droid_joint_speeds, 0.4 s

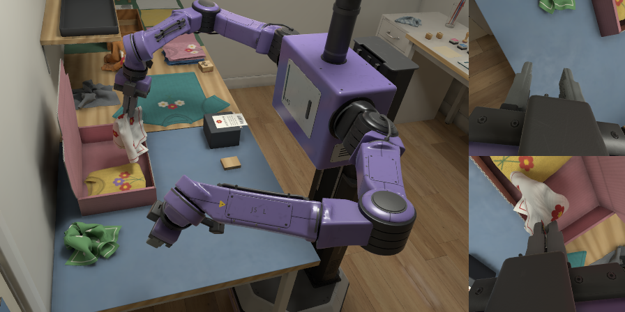R joints 101 46 84 94 -61 -100 12, 581 -206 210, 22 0 -98, 90 -39 20, 7. L joints 105 64 73 96 -47 -73 13, 572 263 197, 24 -43 -87, -57 -79 22, 40. Torso joints 728. Base. Camera 631 825 896, -28 -71 -64, -95 31 7

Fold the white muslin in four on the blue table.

[-0.18, -0.05, 0.12, -0.46, -0.23, 0.20, -1.10, 1.00, 0.01, 0.00, 0.00, 0.00, 0.00, -0.01, 0.00, 0.57, -0.003, 0.000, 0.000, 0.000]
